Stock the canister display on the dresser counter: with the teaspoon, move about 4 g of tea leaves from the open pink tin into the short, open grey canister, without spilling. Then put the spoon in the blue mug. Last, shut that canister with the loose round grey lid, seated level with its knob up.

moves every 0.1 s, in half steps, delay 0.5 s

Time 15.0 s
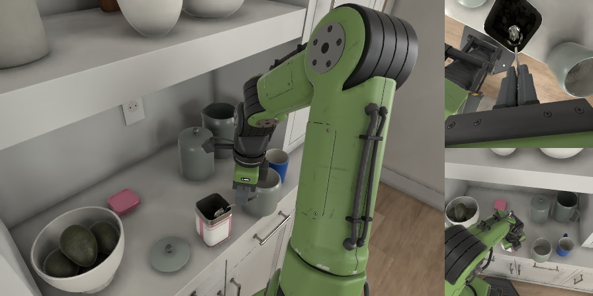C537 R510633367502600501512499599007e532529327

R486516501502500516500
R486512501505500519500
R490508500503500520500
R497502500504500525500
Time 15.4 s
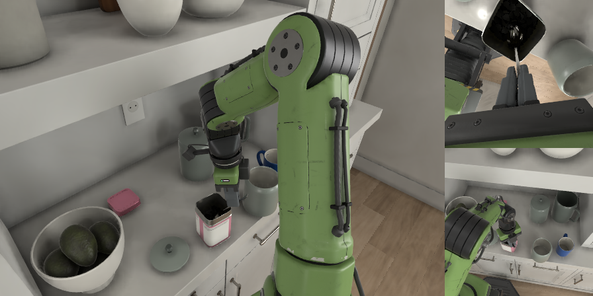C537 R506636368514599499512500599007e525533334

R506496498503500528500
R512492496504500532500
R516490495504500535500
R518490497506500538500
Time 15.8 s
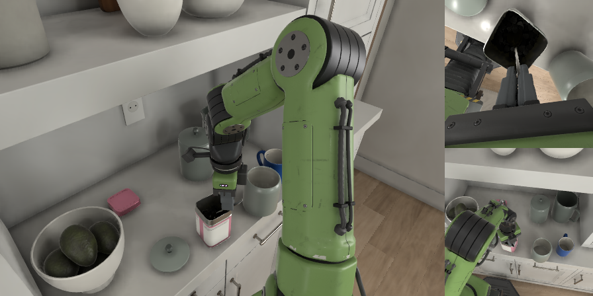C537 R503639368504600500512499599007e528533335

R520492497506500538500
R522494496507500540500e579516485
R522496496506500541500
R519496495507500545500
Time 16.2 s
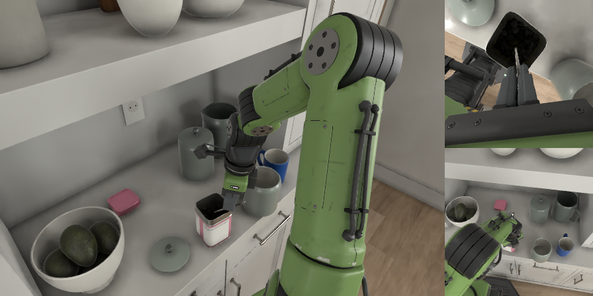C537 R505639368481598503512499599007e539532331

R518496494506500548500
R515494496509500551500
R514492499509502551500
R520490507507504542500
